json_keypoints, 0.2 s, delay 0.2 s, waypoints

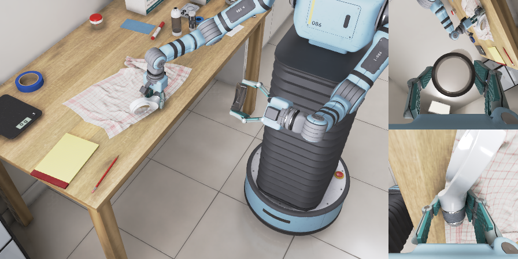R 372 -539 774, -3 -13 -99, -3 -99 13, 50. L 480 -123 1073, -9 -100 -4, 58 -1 -81, 85. Camera 1335 249 1946, -57 -36 -74, -51 86 -2
{"right": {"points": [376.0, -523.5, 892.9, 373.3, -504.3, 769.4, 371.1, -573.6, 778.5]}, "left": {"points": [490.4, -3.1, 1078.0, 510.4, -123.3, 1030.2, 449.9, -121.8, 1115.5]}}

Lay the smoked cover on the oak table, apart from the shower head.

{"right": {"points": [375.8, -523.8, 893.0, 373.6, -493.7, 768.0, 370.6, -585.0, 780.1]}, "left": {"points": [489.8, -3.3, 1078.0, 506.9, -123.6, 1034.3, 451.8, -121.9, 1112.2]}}
